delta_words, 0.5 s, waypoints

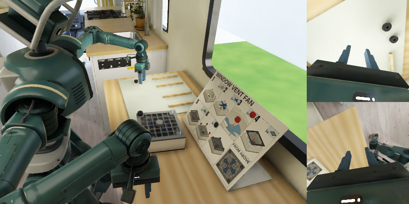R -42 515 323, 0 100 2, -99 0 -15, 43. L -66 601 1119, 0 100 -1, 33 1 94, 43. Base. Camera 1543, 0 56 83, 100 0 0

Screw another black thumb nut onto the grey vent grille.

R right 0 L left 2 down 15 away 108 ccw 65
